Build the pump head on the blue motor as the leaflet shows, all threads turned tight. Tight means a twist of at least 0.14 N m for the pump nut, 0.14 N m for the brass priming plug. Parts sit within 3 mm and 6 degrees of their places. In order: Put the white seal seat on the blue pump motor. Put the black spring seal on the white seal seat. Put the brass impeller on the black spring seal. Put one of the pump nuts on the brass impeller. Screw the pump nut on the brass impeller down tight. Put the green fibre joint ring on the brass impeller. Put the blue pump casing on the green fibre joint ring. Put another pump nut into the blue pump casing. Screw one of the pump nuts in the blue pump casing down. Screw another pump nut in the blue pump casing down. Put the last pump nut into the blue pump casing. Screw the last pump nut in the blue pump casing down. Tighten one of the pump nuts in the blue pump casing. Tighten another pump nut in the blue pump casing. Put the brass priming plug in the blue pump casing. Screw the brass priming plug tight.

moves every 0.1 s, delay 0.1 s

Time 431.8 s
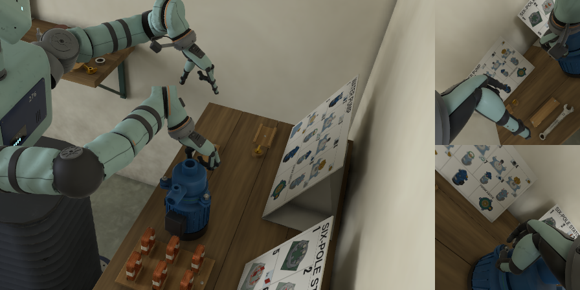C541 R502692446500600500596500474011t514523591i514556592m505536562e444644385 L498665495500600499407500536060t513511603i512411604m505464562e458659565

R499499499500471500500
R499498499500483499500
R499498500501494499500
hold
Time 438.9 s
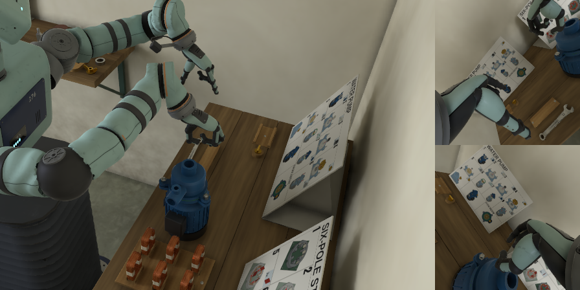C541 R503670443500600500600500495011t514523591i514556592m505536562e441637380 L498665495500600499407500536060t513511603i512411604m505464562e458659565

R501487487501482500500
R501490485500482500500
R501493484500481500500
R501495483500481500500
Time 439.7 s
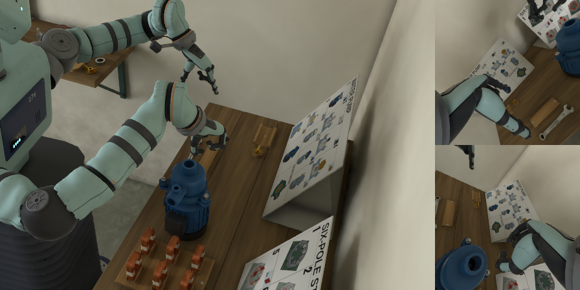C541 R505666430500600501587500550011t514523591i514556592m505536562e437647367 L498665495500600499407500536060t513511603i512411604m505464562e458659566

R501508485500482500500
R501510487500482500500
R501512490500482500500
R500513493500482500500
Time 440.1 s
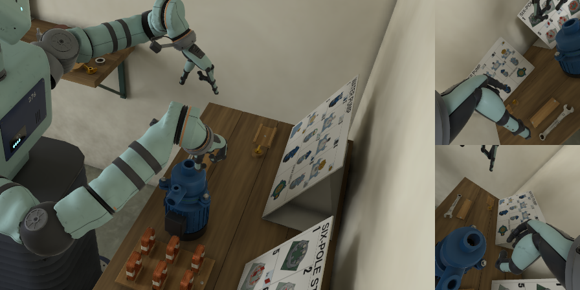C541 R507671424500600501570500572011t514523591i514556592m505536562e437654365 L498665495500600499407500536060t513511603i512411604m505464562e458659566

R500515495500482500500
R499516496499483500500
R499515497500489500500
R499515498
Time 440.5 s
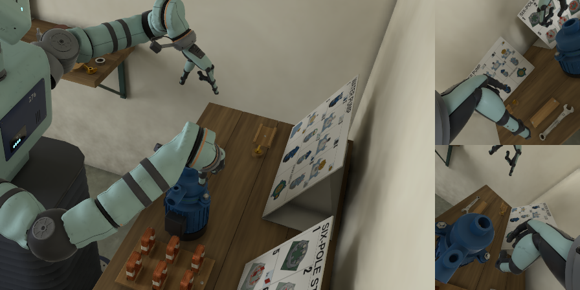C541 R507678422499600501551500586011t514523591i514556592m505536562e438660367 L498665495500600499407500536060t513511603i512411604m505464562e458659566

R498515499
R498515500
R498512500
R498509500
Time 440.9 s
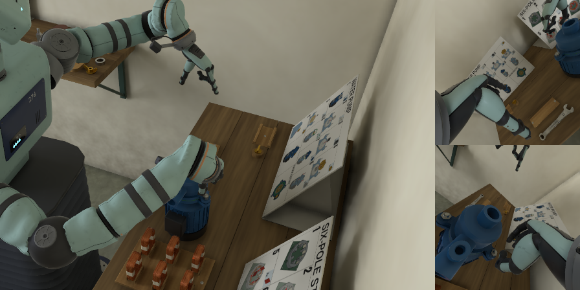C541 R507685422499600501551500586011t514523591i514556592m505536562e437664366 L498665495500600499407500536060t513511603i512411604m505464562e458659566

R499504499
R499501499
hold
hold
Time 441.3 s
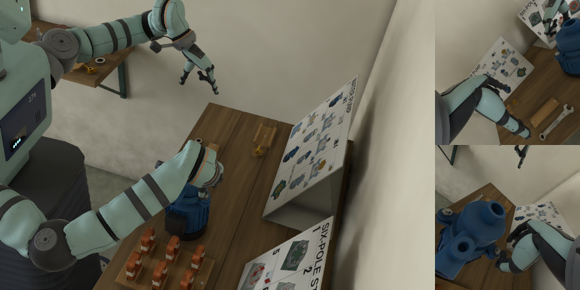C541 R507687422499600501551500586011t514523591i514556592m505536562e437665366 L498665495500600499407500536060t513511603i512411604m505464562e458659566

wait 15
R498500499499504500500
R497502499499509500500
R495507498500510500500
R495510498500509499500
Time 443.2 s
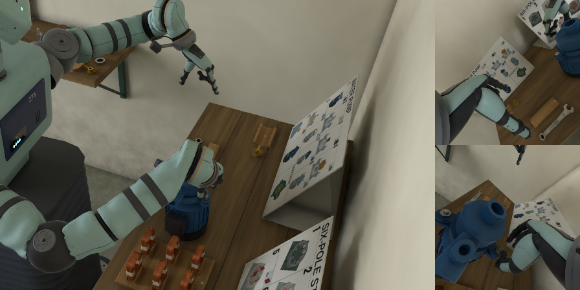C541 R507688422499600500558501581011t514523591i514556592m505536562e436666364 L498665495500600499407500536060t513511603i512411604m505464562e458659566

R497508498500506499500
R498505499500502500500
hold
hold
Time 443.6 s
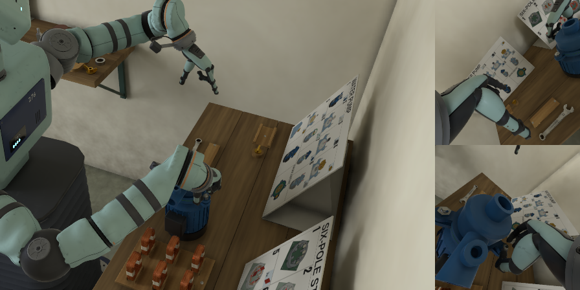C541 R506692421500600500564500577011t514523591i514556592m505536562e435668362 L498665495500600499407500536060t513511603i512411604m505464562e458659566

hold
Rt500504500i500495500
hold
Ri500495500
Rt500503500i500495500
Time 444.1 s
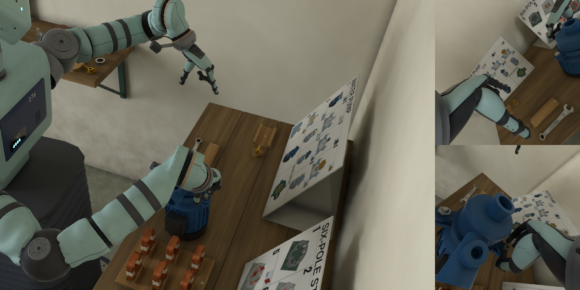C541 R506692421500600500564500577006t514526591i515552592m505536562e435668362 L498665495500600499407500536060t513511603i512411604m505464562e458659566

Ri500495500
Rt500502500i500499500
R498499499t500499499i500498499
Rt501506496i502492495m500500499
Ri502491495m500500497
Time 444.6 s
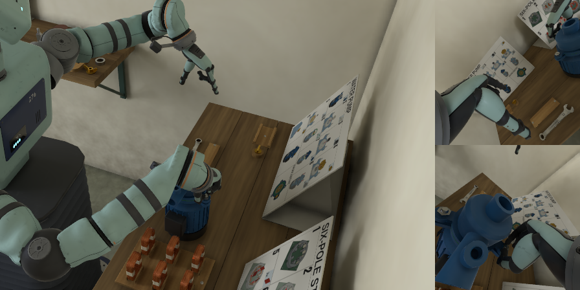C541 R506692421500600500563500577003t514527590i515550592m505536562e435668362 L498665495500600499407500536060t513511603i512411604m505464562e458659566

Rt501507497i502490495
R498499499500503500500t501508497m500500497
R498499499500512500500t501509496i501489494m500500497
R498499498500520500500
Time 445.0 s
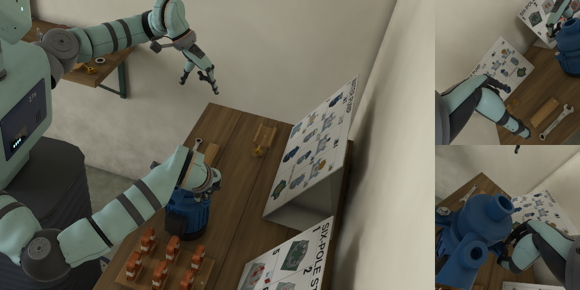C541 R506692421499600500567501574003t514528590i516549592m506537559e434667362 L498665495499600499407500536060t513511603i512411604m505464562e458659566

R499499498500523500500t502510495i503488493m500500498
R499499498500523499500
R498499498500523499500t502511495i503487493m500501498e500497500
R498499498500523500500t502512494i503487492
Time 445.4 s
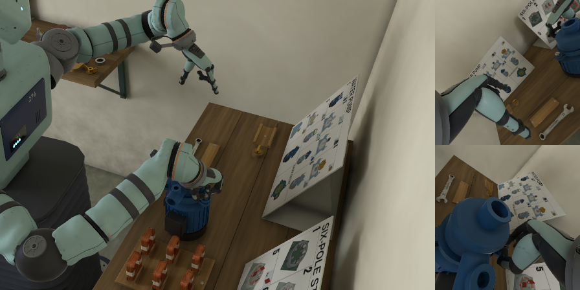C541 R506692421500600500588500547003t514527590i515549592m506537556e434664360 L498665495500600499407500536060t513511603i512411604m505464562e458659566

R498499498500523500500
R498499498500519500500t502513493i503486491m500500499
R498499498500510500500
Rt502514492i503485490m500500499
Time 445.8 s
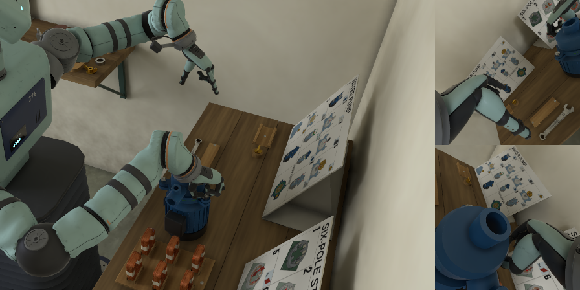C541 R506692421499600500598501519003t514527590i515549592m506537555e434662361 L498665495500600499407500536060t513511603i512411604m505464562e458659565

hold
Rt502515491i503484489m500500499
hold
hold
R498498499
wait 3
Rt502512494i502487493
Rt501504498i501495498
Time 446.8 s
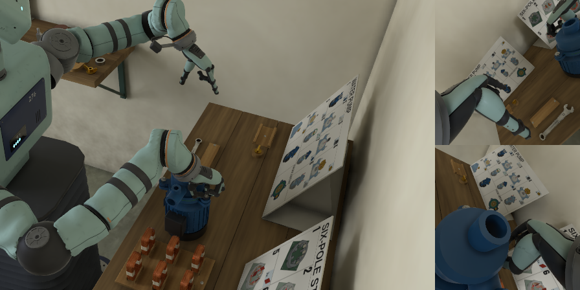C541 R506692421499600500598501518003t515528590i516549592m506537553e435661361 L498665495500600499407500536060t513511603i512411604m505464562e458659566

Rt500499500i500501500
Rt500498500
Rt499497500i499503500
Rt499497500i499503500
Rt499495500i499507499m500500501
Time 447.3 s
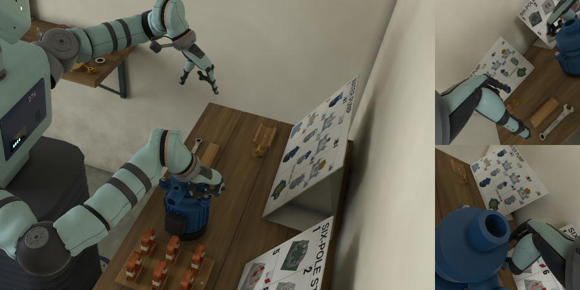C541 R506692421499600500598501518007t514525590i515551592m506537553e435661361 L498665495500600499407500536060t513511603i512411604m505464562e458659566

Rt500498500i499505499m500499505
Rm500500505
Rm500500505
Rm500500505
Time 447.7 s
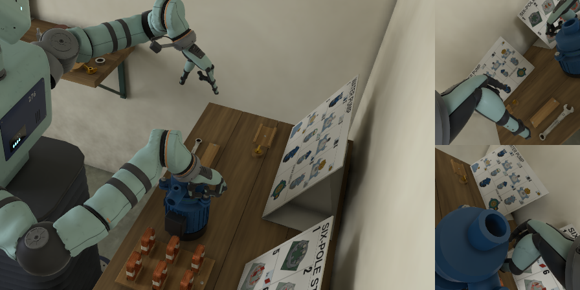C541 R506692421499600500598501518011t514523590i514556591m506537558e435661361 L498665495500600499407500536060t513511603i512411604m505464562e458659565

hold
hold
R499499499500488500500
R498499499500475500500
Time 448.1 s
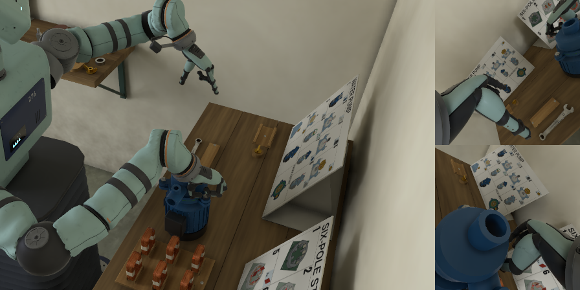C541 R506692421499600500597501526011t514523590i514556591m506537562e434662361 L498665495500600499407500536060t513511603i512411604m505464562e458659565

R498499499500471500500
R499499500501471500500
R499499500501472500500
R499498500500475499500
